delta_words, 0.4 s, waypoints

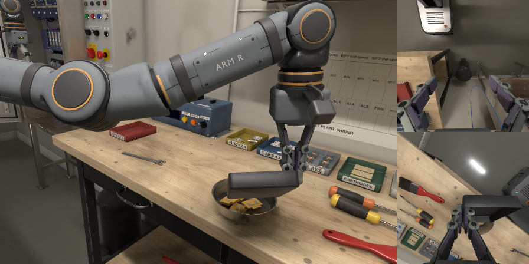R 170 211 398, 10 99 -2, -99 10 4, 2. L -676 161 1054, 0 100 0, -78 0 62, 106. Camera 382, 2 34 94, 100 -5 0

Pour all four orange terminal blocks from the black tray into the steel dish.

R left 30 down 21 away 104 tipaway 13 cw 12 close 2 L down 1 away 2
